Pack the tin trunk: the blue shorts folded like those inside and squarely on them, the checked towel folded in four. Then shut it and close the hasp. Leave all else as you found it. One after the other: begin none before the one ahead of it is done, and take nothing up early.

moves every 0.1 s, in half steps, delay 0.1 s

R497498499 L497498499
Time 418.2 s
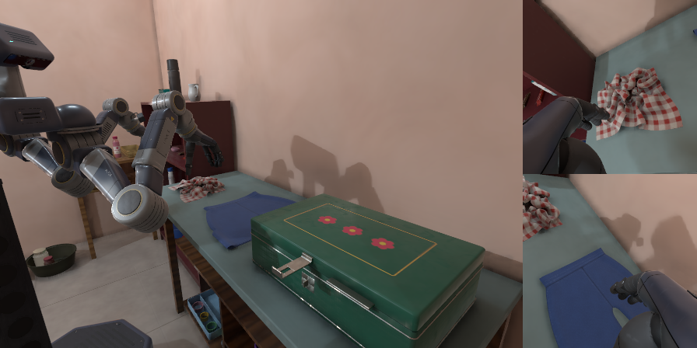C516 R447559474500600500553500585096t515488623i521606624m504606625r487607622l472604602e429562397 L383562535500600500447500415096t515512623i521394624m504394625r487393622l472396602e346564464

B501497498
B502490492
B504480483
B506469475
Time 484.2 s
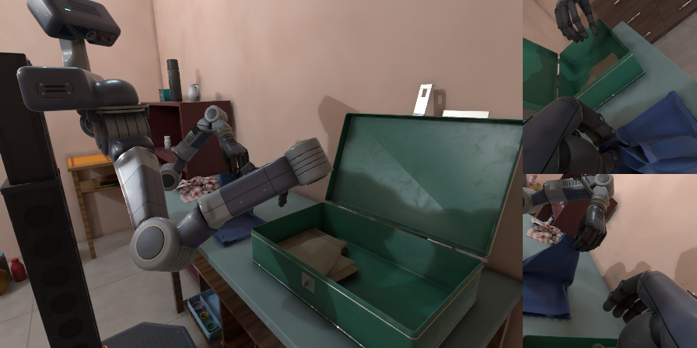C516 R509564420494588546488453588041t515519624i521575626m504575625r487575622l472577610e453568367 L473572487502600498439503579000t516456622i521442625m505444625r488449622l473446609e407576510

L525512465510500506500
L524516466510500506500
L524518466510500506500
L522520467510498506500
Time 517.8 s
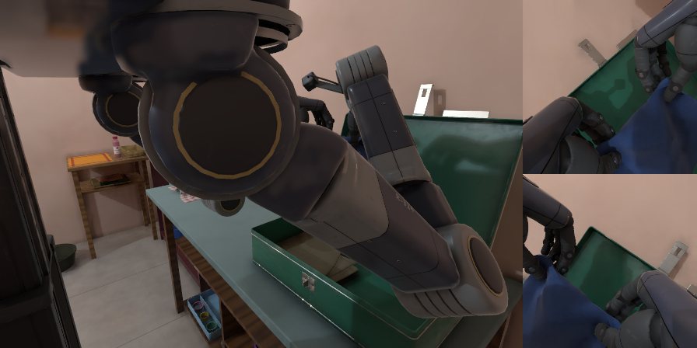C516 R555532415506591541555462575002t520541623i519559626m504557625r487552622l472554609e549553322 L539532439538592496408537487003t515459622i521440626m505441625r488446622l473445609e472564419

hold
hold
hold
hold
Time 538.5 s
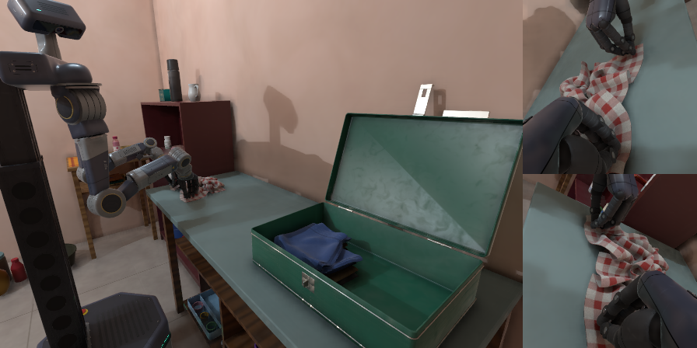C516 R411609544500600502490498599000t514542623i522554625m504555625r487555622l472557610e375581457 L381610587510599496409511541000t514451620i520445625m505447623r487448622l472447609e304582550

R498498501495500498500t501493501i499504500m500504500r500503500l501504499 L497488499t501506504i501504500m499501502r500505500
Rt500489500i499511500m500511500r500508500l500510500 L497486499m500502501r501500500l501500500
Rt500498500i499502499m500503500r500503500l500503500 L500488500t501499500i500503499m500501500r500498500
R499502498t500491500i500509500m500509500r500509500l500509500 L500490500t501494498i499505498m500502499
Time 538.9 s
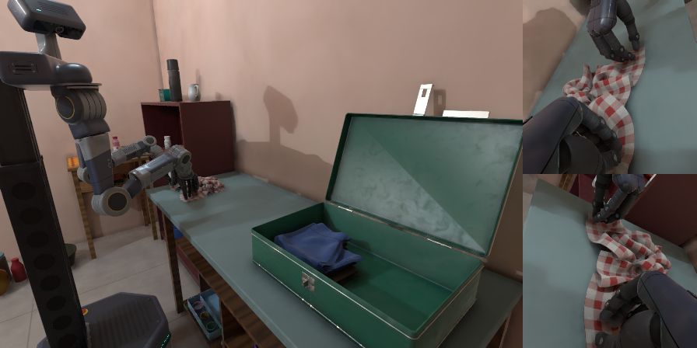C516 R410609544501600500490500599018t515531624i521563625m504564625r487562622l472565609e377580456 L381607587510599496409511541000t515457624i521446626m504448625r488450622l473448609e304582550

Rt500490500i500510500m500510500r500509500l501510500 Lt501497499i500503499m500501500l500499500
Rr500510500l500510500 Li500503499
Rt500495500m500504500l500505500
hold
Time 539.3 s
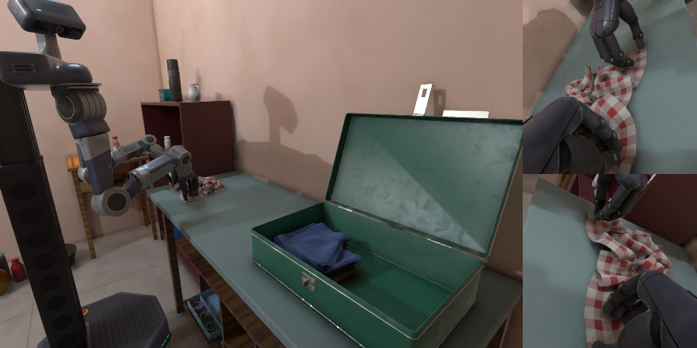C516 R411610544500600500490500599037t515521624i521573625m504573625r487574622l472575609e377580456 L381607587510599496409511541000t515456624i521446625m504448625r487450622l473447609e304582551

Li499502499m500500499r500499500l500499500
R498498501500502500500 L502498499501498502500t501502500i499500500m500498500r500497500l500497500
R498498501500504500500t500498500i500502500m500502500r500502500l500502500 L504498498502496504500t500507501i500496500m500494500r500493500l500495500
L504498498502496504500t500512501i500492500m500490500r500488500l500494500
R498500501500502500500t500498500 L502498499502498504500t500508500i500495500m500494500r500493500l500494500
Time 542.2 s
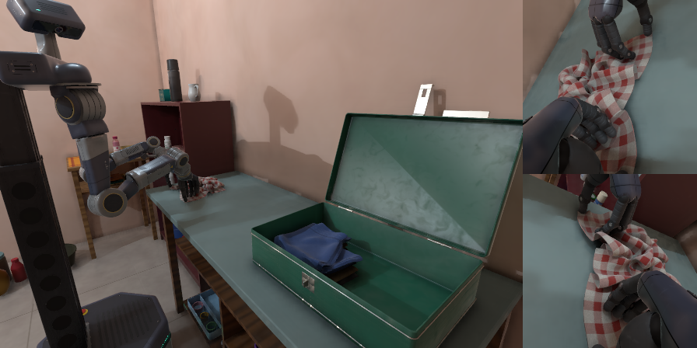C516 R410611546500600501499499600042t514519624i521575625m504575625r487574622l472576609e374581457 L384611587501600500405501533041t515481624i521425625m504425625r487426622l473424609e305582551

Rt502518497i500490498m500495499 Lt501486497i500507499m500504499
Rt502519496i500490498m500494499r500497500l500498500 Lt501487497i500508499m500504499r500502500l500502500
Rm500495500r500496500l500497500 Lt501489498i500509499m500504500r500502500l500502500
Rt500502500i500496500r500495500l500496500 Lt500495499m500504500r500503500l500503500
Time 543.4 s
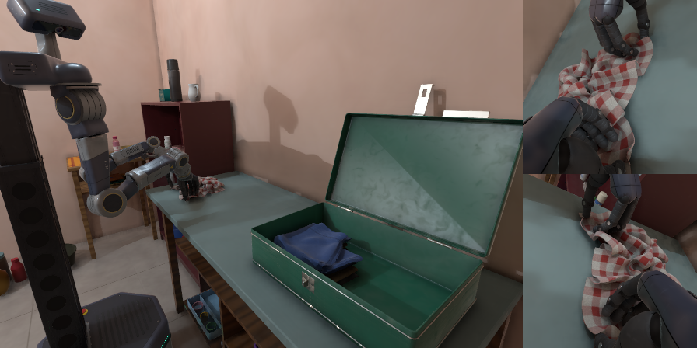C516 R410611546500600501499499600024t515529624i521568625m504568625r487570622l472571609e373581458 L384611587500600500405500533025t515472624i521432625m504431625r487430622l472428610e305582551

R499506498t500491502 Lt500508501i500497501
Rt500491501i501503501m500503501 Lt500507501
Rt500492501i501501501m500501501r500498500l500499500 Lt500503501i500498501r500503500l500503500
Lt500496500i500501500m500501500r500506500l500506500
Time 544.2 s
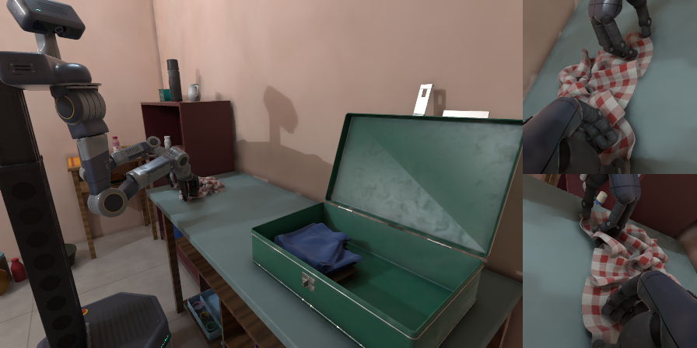C516 R410611546500600500499499600030t515524625i521569626m504569625r487568622l472571609e374581457 L384611587500600500405500533018t516466622i521433625m504433624r487436622l472434610e305582551

Rt501515497i500490498m500496499 Lt500492498i500506499
Rt502519494i499489497m500495498r500495500l500495500 Lt500495499i500506499r500501500l500501500
Rt502518495i499491498m500495499 Lm500502500r500502500l500502500
Rt501509498r500497500l500497500 Lt500500501r500503500l500503500
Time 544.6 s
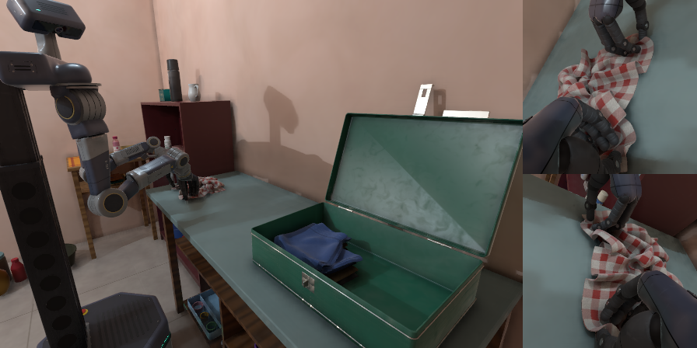C516 R410612546500600500499500600004t517542620i520558623m504563623r487561622l472564609e374581457 L384612587500600500405500533007t516459621i521438624m505437624r487438622l472436610e305582551

Rt500501500i500498499 Lt500502501i500502500
Rt499498501i500499500r500497500l501497500 Lt499504501r500502500l500502500
Rt499495502i500500501m500499501 Lt499505502i500501501r500502500
Rt499494502m500500501r500498500l500498500 Lt500503501
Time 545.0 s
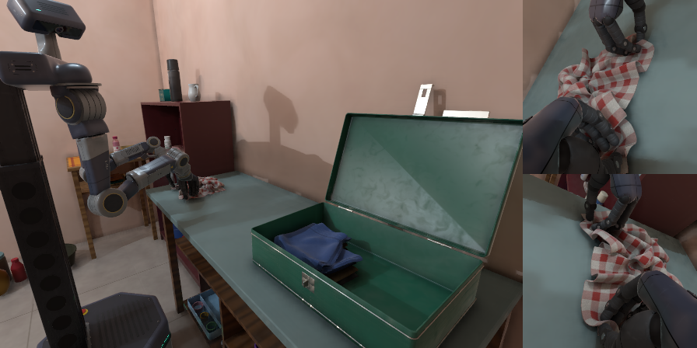C516 R410612546500600501499499600004t516541621i520557624m504562624r487558622l473560609e374581458 L384611587501600500405500533010t516462622i521438624m504438624r487441622l472438610e305582551

Rm500500501r500498500l500498500 L496506500t500499500i500502500m500501500l500501500
Rt500499501m500499500 Lt500496499i500503499m500502500r500501500
Rt500502500i500499500m500498500 Lt501491497i500506498m500503499
Rt501506499i500497499m500497500 Lt501489496i500508498m500504499l501501500
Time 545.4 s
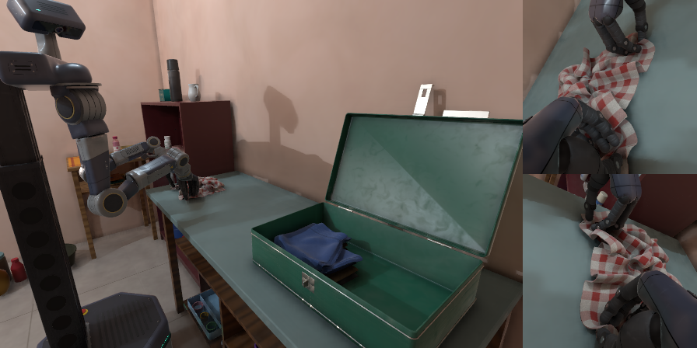C516 R410612546500600501499499600007t515538623i520557624m504561624r487557622l473558609e374581458 L384611587501600500405501533005t516459622i521440624m504439624r487442622l472439609e305582551

Rt501512496i500493498m500496499r500499500l500499500 Lt502485494i499510497m500505499
Rt502515494i500491497m500495499r500498500 Lt502486494i499510497m500504499r500501500l500501500
Rt502516494i500490497m500495499l500498500 Lt502485493i499512496m500505498r500502500l500502500
Rt502517492i500489496m500496499 Lt502485493i500513496
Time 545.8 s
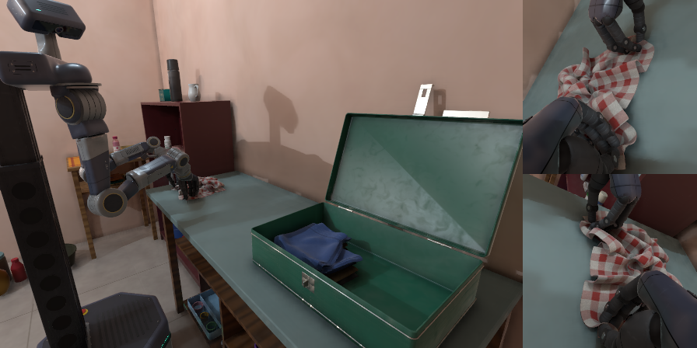C516 R410612546500600501499499600000t516542622i521556624m504556623r487555622l473557609e374581458 L384611587501600500405500533000t516453620i521441624m504442624r488443622l472441610e305582551

R499506498t502519491i499487495m500496498r500498500l500498500 Lt502485493m500505498r500502500l500502500
Rt502520491i499486495m500496499r500498500l500498500 Lt502484493i499514495m500506498l500502500
Rm500496499 Lt502484492r500502500
Rm500496499r500499500 Li499515495m500506498l500502500
Rt503521490i499485494m500495498r500498500l500498500 Lt503483492m501507498r500502500
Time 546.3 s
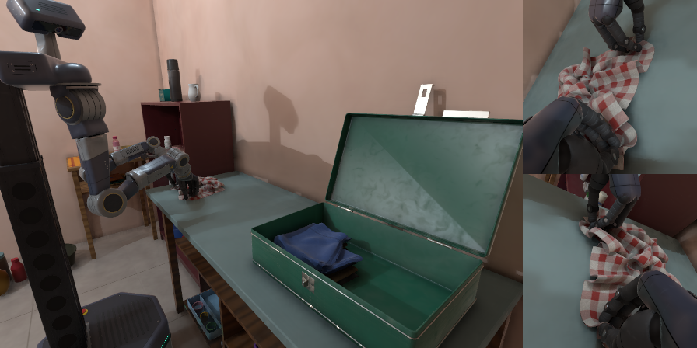C516 R410611546500600501499499600000t516543622i521556625m504554624r487552622l472555609e374581457 L384611587501600500405501533000t516453621i521442625m504443624r488446622l472444610e305582551

Ri499484494
L496508500t502482491i499515494r500502500l500501500
Rt503522490m501495498 Lt502481491i499516494m500507497l500502500
Rr500499500l500499500
hold
Ri498484493 Lt502480490m500508497r500502499
Rt503523489 Li498515494l500501500
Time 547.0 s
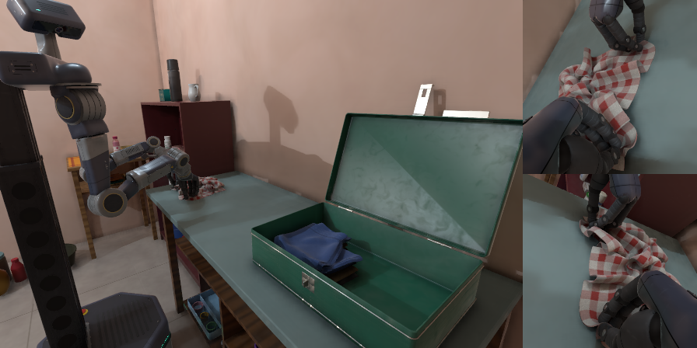C516 R410611546500600501499499600000t516543622i521555625m504553624r487550622l472552609e374581457 L384611587501600500405501532000t516450620i522445625m504447623r487448622l472447610e305582551

hold
Rm500495498 Li498515494m501504498r500501500l500501500
hold
R502504499 L496504502
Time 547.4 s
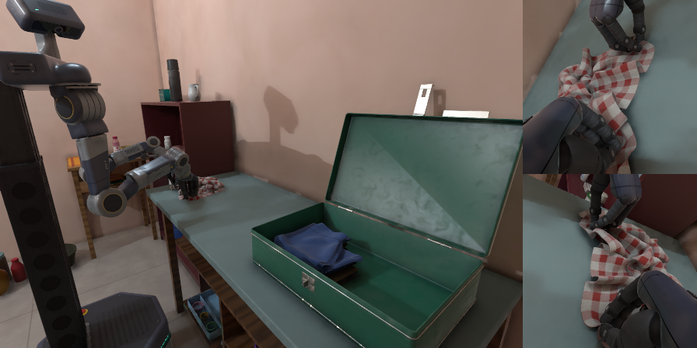C516 R410611546500600501498499600000t514543622i519555625m504554624r487550622l472552609e374581457 L384611587501600500405501533000t515448620i521445625m504448623r487450621l472448610e305582551

R502496499 L498496501
R502486499 L498488501
R499476498 L497478499
R500464496502500499500r500499500 L497464499499500498500
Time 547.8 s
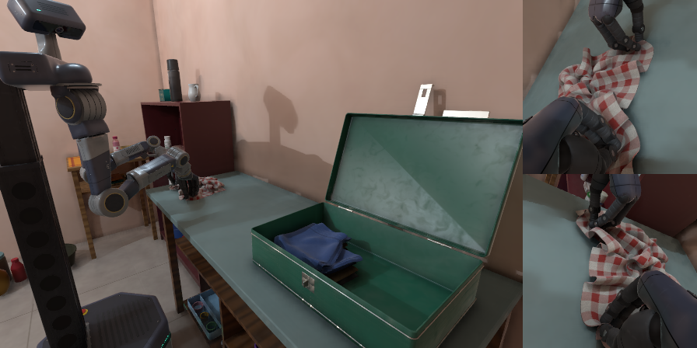C516 R410609546500600500498500600000t514543622i518556625m504554624r487550622l472552609e376581457 L384609587500600500405500533000t515448620i521444626m505448623r487450621l472448610e306582552

R509452491504500500500 L500452500498500496500
R513456489504500500500 L500456500498500496500
R508476494 L500476500
Lt503488494i499514494m500503499r500499500l500499500
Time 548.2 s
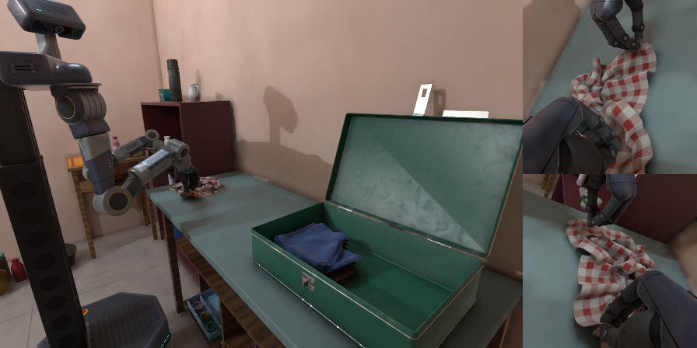C516 R412601544500600503499497600000t514543622i518556625m504554624r487549622l472552609e379580456 L384601587502600499405502533000t515448620i521444626m505448623r487450621l472448610e308582554

Lt501497498i500509497m499501500
Lt500505501i501504499m499499501
Lt500509502i501501500m500497501
Lt500508502
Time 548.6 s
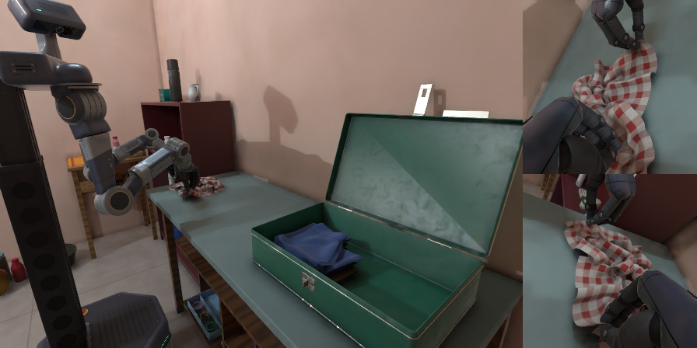C516 R412601544500600502499498600000t514543622i518556625m504554624r487549622l472552609e379580456 L384601587502600499405502533000t515451620i522444626m504449624r487449621l472447610e308582554

Lm500498501
Lt500508502i500502500m500501501
Lt500504502i500504500m500503501
L497498499m500503500
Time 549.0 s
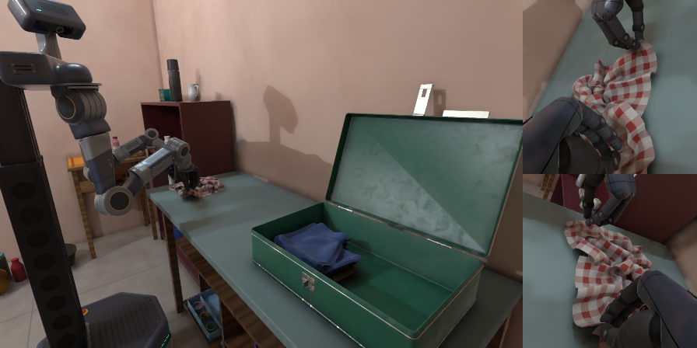C516 R412601544500600502499498600000t514543622i518556625m504554624r487549622l472552609e379580456 L384601587502600499405502533000t515461622i522446626m504446625r487449621l472447610e308582554

hold
Lt500498501i499501500m500501500
hold
Lt501496501i499501500
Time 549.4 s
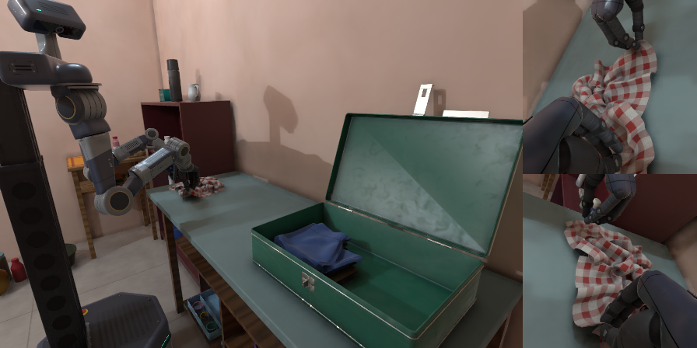C516 R412601544500600502499498600000t514543622i518556625m504554624r487549622l472552609e379580457 L384601587502600499405502533000t514461624i521448626m504449625r487449621l472447610e308582554

Lt501493498i499505498m500502499
Lt502484494i499510496m500504498
Lt502484493i499510496m501505498
Lt502489496i500508497m501503499
Lt501499499i500503499m500501500
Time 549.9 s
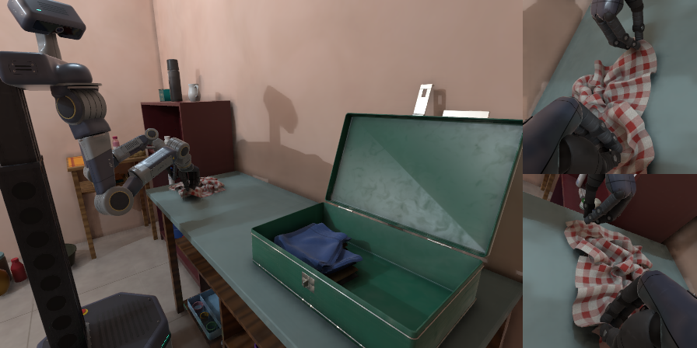C516 R412601544500600502499498600000t514543622i518556625m504554624r487549622l472552609e379580457 L384601587502600499405502533000t514457624i521449626m504450625r487449621l472447610e308582554

Li500502499m500500499
hold
hold
Lm500501500
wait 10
Li500503499
hold
hold
L497500499500492500500t500498500i500502500m500499500r500499500
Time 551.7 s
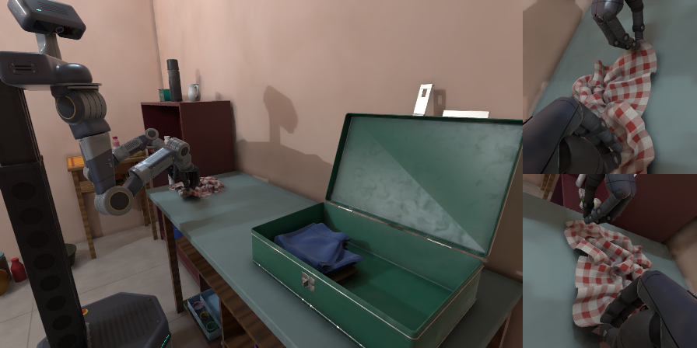C516 R412601544500600502499498600000t514543622i518556625m504554624r487549622l472552609e379580456 L384601587502600499405502533000t515458624i522449626m504450625r487449621l472447610e308582554

L496500495501482497500t501500500i499500500m500498500r500498500l500499500
L493502495501476497500t500507501i500492501m500493501r500492500l500495500
L493502495501474497500t500506500i500494500m500496500r500494500
L493502495501474497500t501507500i500491500m500491500r500492500l500493500
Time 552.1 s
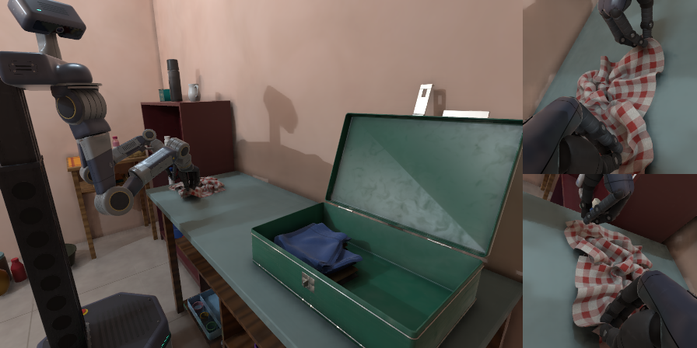C516 R412601544500600502499498600000t514543622i518556625m504554624r487549622l472552609e379580456 L383601587503600500402503519001t514462624i521448626m504446625r487444621l472444609e303582550

L493502495501474497500t501503500i500495499m500496500r500497500l500496500
R499498498 L492502497501472497500t500505500i500492498m500493500r500495500l500493500
L492502497501472497500t500502500i500495499m500498500r500498500l501496500
L493502495499474498500t500506500i500492500m500493500r500494500l501493500
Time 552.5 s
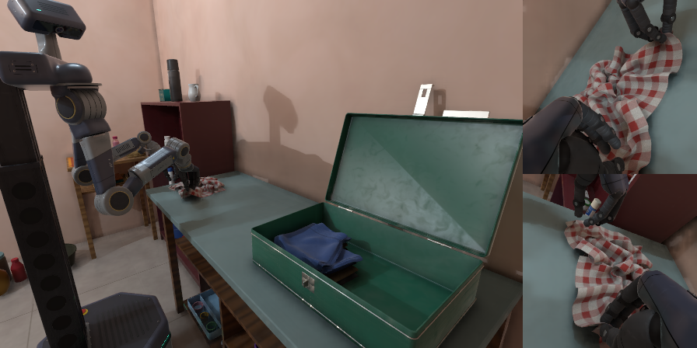C516 R412601544500600502499498600000t514543622i518556625m504554624r487549622l472552609e379580456 L382602586505600501400505496015t515468624i521439625m504438625r487437621l472436610e296582545

L493502495499474498500t500502500i500497500m500498500r500498500l500498500
L494500496501474497500t500506500i500494500m500494500r500494500l500494500
L493502495501474497500t500501500i500498500m500499500r500499500l500499500
L493502495501474497500t500506500i500494500m500494500r500494500l500494500
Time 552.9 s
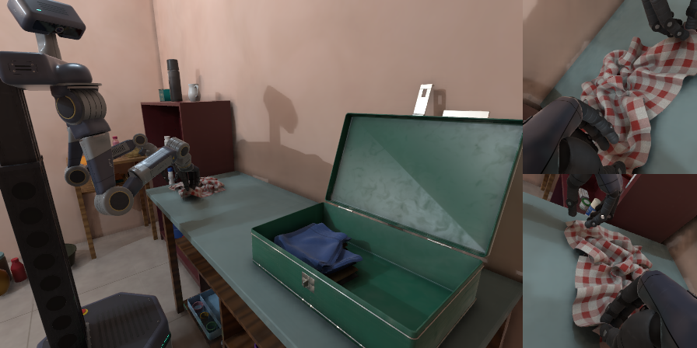C516 R412601544500600502499498600000t514543622i518556625m504554624r487549622l472552609e379580456 L381602586506600502403507478025t515473624i521433625m504433625r487433621l472431610e290581543

L493502495501474497500t500502500i500499500m500498500r500499500l500499500
L493502495501474497500t500507500i500494500m500494500r500494500l500494500
L494502496501474497500
L495510498501480497500
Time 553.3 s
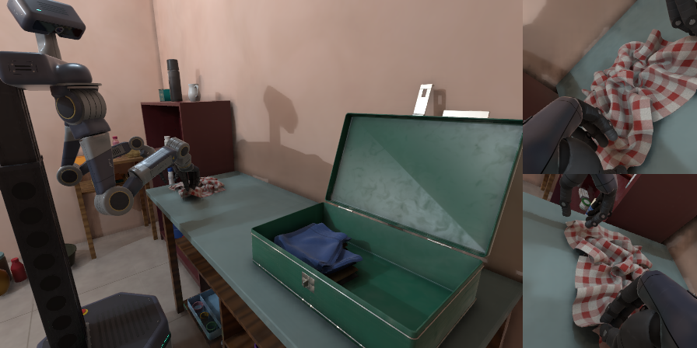C516 R412601544500600502499498600000t514543622i518556625m504554624r487549622l472552609e380580456 L379603585508600504410509457037t515479624i521427625m504427625r487427621l472425610e285579541

L496524497
L496530497
L497528499
L498524501
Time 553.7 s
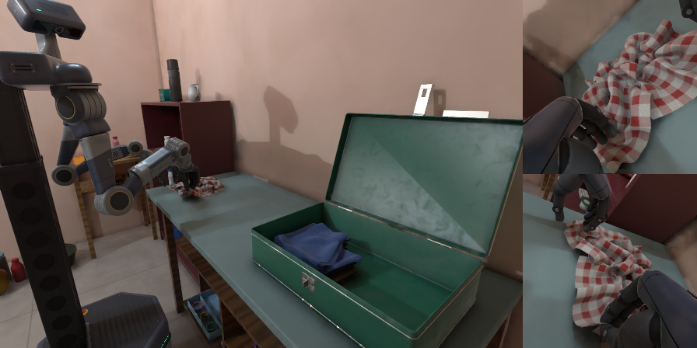C516 R412601544500600502499498600000t514543622i518556625m504554624r487549622l472552609e380580456 L379609584508600504412509454039t515481624i521426625m504426625r487426621l472424610e283578539

L500518500
L499510498
L497506499
L497508499
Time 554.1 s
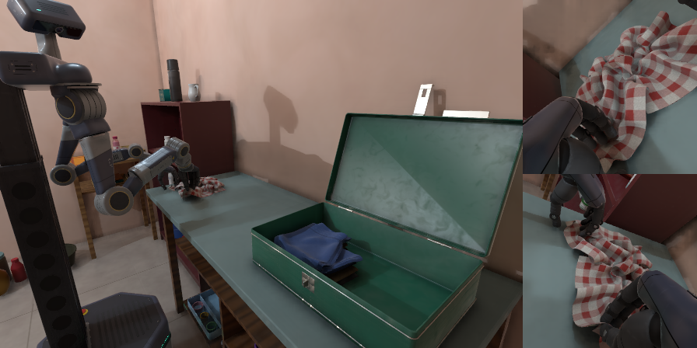C516 R412600544500600503499497600000t514543622i518556625m504554624r487549622l472552609e380580456 L379611584508600505412510454039t514481624i521426625m504426625r487426621l472424610e282578539

hold
Lt501500501
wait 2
L499508498500500500500
hold
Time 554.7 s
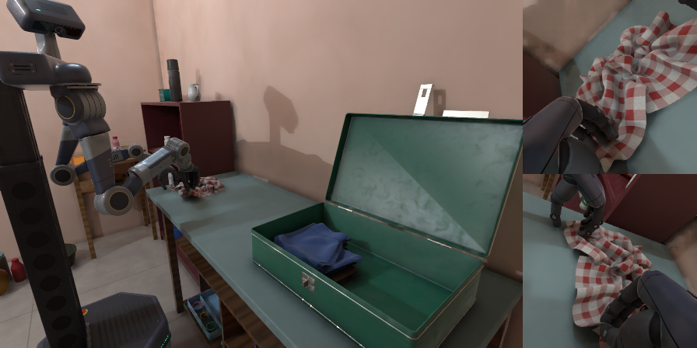C516 R412601544500600503499497600000t514543622i518556625m504554624r487549622l472552609e380580456 L379611585508600504412509454039t515480625i521426625m504426625r487426621l472424610e283578539

hold
hold
hold
hold
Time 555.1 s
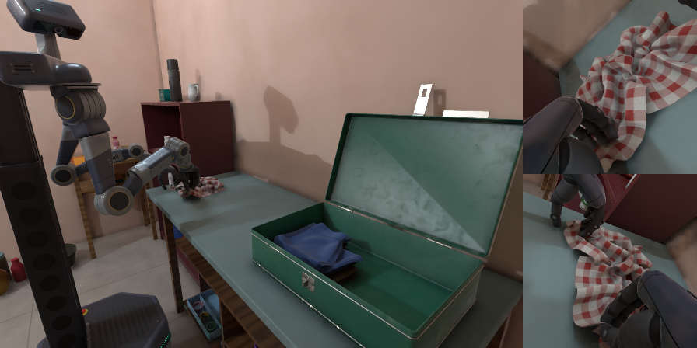C516 R412601544500600503499497600000t514543622i518556625m504554624r487549622l472552609e380580456 L379611585508600504412509454040t514481625i521426625m504426625r487426621l472424610e283578539

hold
hold
Lt502500500
hold
Ri502483493
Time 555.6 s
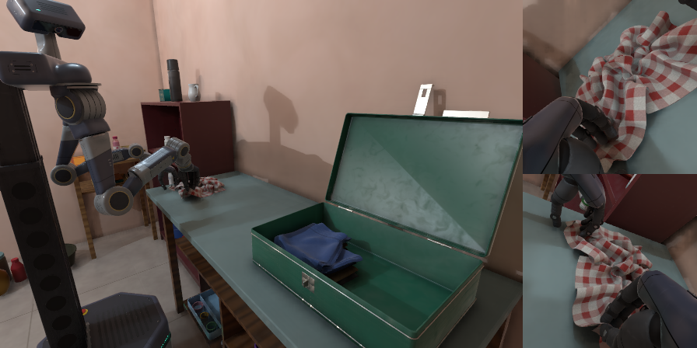C516 R412601544500600503499497600000t514543622i518556625m504554624r487549622l472552609e380580456 L379611585508600504412509454040t515481624i521426625m504426625r487426621l472424610e283578539

Lt502499500
Rm501494497l500499500
Ri496483493
hold
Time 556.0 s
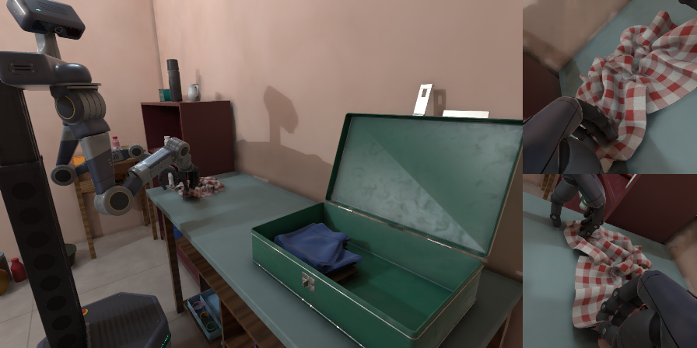C516 R412601544500600503499497600000t516545622i523555625m504554624r487549622l472551609e380580456 L379611585508600504412509454040t515481624i521426625m504426625r487426621l472424610e283578539

hold
Rm500494498
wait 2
Rt504522489i499482492r500499500
hold
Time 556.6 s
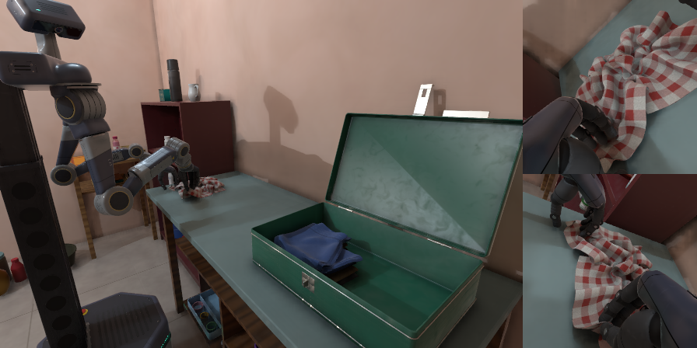C516 R412601544500600503499497600000t514545622i519556626m503553624r487549622l472551609e380580456 L379611585508600504412509454040t515481624i521426625m504426625r487426621l472424610e283578539

Lt503499500
Rm501494497
Rl500499500
hold
Lt501497500i500502500m500501500r500501500l500501500
L499508498t501496500r500505500l500505500
L502508499t501489498i500505499m500503499
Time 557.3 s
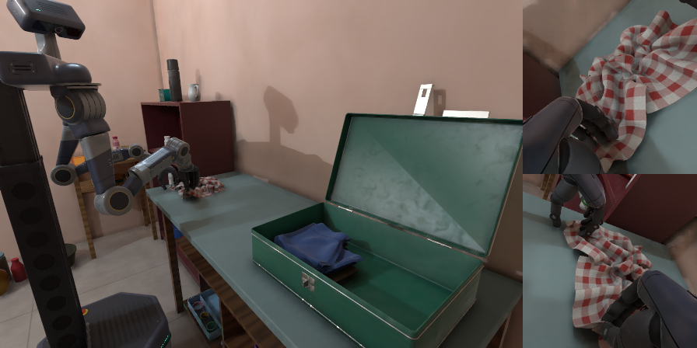C516 R412601544500600503499497600000t514545622i516557626m503553624r487548622l472550609e380580456 L379611585508600504412509454039t515481624i521427625m504427625r487426621l472425610e283578539

L503508501501500497500t502480496i500508499m500505499r500504500l500504500
Lt502476494i500510498m500506498r500502500
L503504501503500496500t502479494i499510498m500507499r500503500l500503500
L503500501t501491498r500505500l500505500
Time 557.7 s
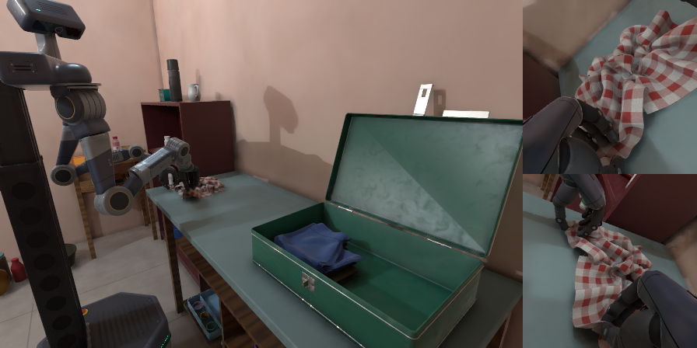C516 R413601544500600502499498600000t514545622i517557626m503553624r487548622l472550609e380580456 L380612585509600505412510454010t516460620i521437623m504433624r487432621l472430610e283578539

L500498500501500497500t500498500i500504500m500504500r500505500l500505500
L501498502501500497500t499502502m500503500r500505500l500505499
L503498501503500496500t499503502m500503500r500504500l500504499
L503500501r500504500l500503500
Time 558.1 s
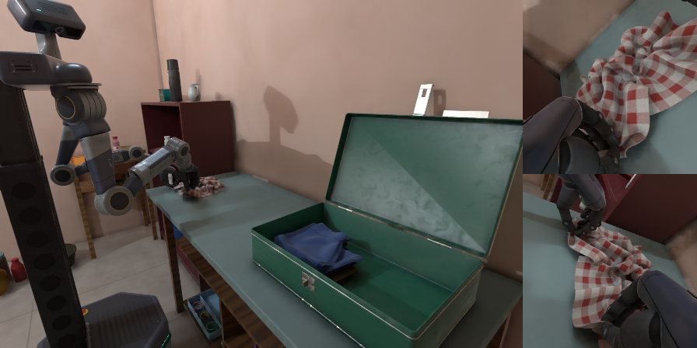C516 R412600544500600503499497600000t514545622i517557626m503553624r487548622l472550609e380580456 L381612585511599506412512454001t517456619i521442623m504438623r487438621l472436609e282578539

L502500499501500497500t500502501r500503500l500503500
L501498502502500495500t500501501m500501501r500503500
L501500502502500495500t500497499i500502500m500502500
L500500500503500496500t500494498i500504499m500503499l501501500
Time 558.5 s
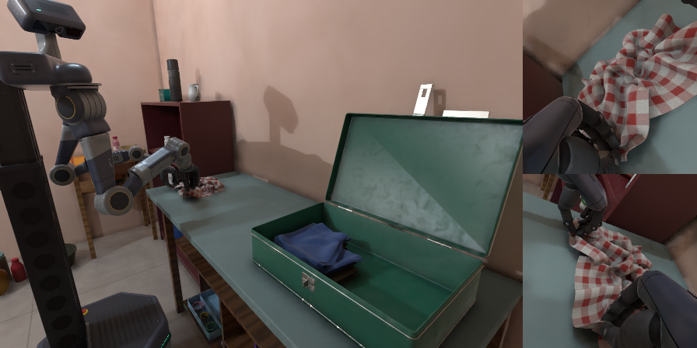C516 R412601544500600503499497600000t514545622i517557626m503553624r487548622l472550609e380580456 L381612586514599507413516454001t516457621i521443623m504440624r487442621l472440609e282578538

L502500499503500496500t501488495i500507498m500505498r500501500l501502500
L502500499502500495500t501488495i500507498m500505499
L501500502503500492500t502487494i499508497m500505499r500502500l500502500
L501500502505500491500i499510497
